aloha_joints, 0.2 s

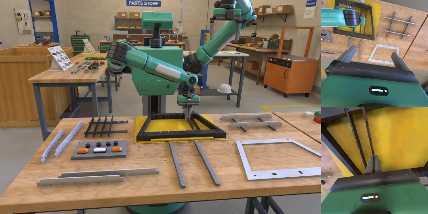R joints 107 -4 -108 101 -78 68 -80, 428 140 48, 4 0 -100, 0 -100 0, 3. L joints 157 40 -126 90 137 -105 40, 487 278 464, 0 0 -100, 0 100 0, 110. Torso joints 585. Base. Camera 1516 -127 509, -93 10 -34, 11 99 1
[2.745, 0.698, -2.194, 1.577, 2.392, -1.824, 0.703, 1.00, 1.869, -0.064, -1.893, 1.763, -1.368, 1.195, -1.395, 0.03, 0.585, 0.000, 0.000, 0.000]

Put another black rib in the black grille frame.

[2.746, 0.698, -2.193, 1.578, 2.392, -1.824, 0.704, 1.00, 1.845, -0.061, -1.895, 1.746, -1.352, 1.197, -1.419, 0.00, 0.585, 0.000, 0.000, 0.000]
